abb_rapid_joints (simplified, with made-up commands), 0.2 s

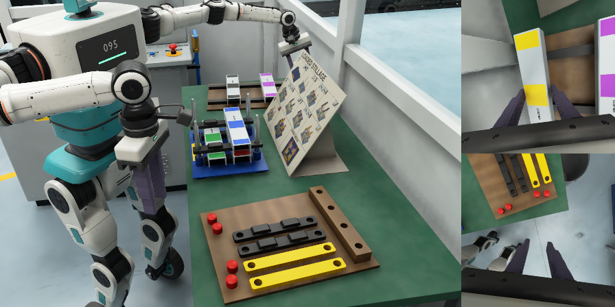R joints 103 47 -95 91 -81 94 26, 500 -260 1037, 0 0 -100, 32 -95 0, 41. L joints 79 83 -94 40 105 -59 -102, 379 813 910, 28 19 -94, -79 -52 -34, 61. Torso joints 396. Base. Camera 970 -678 1539, -46 70 -55, 85 53 -4
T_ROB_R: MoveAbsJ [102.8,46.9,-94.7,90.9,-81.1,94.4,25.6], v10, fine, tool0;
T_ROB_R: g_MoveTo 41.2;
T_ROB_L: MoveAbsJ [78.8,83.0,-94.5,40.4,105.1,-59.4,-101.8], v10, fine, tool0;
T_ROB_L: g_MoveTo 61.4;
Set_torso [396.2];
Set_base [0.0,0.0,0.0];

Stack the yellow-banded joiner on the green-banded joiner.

T_ROB_L: MoveAbsJ [78.8,83.3,-94.4,40.9,104.9,-59.3,-101.5], v10, fine, tool0;
T_ROB_L: g_MoveTo 51.7;
